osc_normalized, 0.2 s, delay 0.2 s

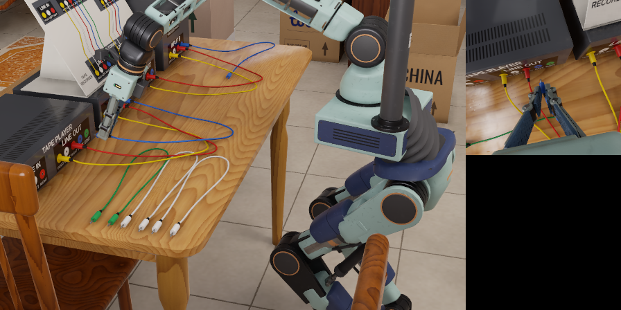R 518 447 828, 40 9 -91, 24 -97 0, 11. Base. Camera -494 1634 1571, 43 -77 -47, -88 -48 -1

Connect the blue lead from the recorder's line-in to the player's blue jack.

[0.028, 0.008, -0.008, 0.000, 0.000, 0.000, 0.99, 0.000, 0.000, 0.000]
